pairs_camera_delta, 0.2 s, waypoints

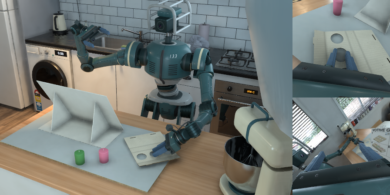R -253 -320 1697, 72 39 -57, -65 65 -38, 110. L 43 256 1457, -81 53 25, 1 -42 91, 27. Base. Camera 869, 1 -91 -42

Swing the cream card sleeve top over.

R: position x=+0 y=+0 z=+0 | L: position x=-2 y=+0 z=+2 rotation rx=+0.0 ry=+0.5 rz=+0.2 grip=+4 | base forward=+0 left=+0 turn_left=+0.0
